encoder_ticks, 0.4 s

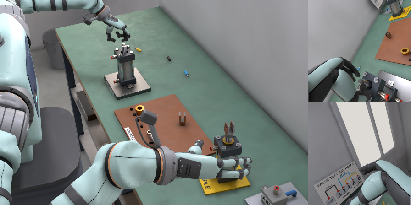R joints -26 77 43 129 70 -52 124, 410 -418 491, 72 57 -39, 63 -77 4, 81, tips 13 -10 103, 18 89 104, 3 90 105. L joints -16 75 10 101 102 -60 -1, 366 506 215, 0 0 -100, -96 28 0, 12, tips 15 -22 90, 14 -57 91, 6 -37 62. Torso joints 427. Base. Camera 161 -938 1066, 18 76 -62, 97 -25 -3
1754,2926,2532,3520,2841,1458,3458,81,13,-10,103,18,89,104,3,90,105,1865,2900,2164,3194,3204,1369,2035,12,15,-22,90,14,-57,91,6,-37,62,427,0,0,2048

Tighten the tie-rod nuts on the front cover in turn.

1754,2926,2532,3520,2841,1458,3458,81,13,-10,103,18,89,104,3,90,105,1825,2917,2167,3257,3013,1407,2340,13,15,-22,90,14,-57,92,6,-37,62,427,0,0,2048
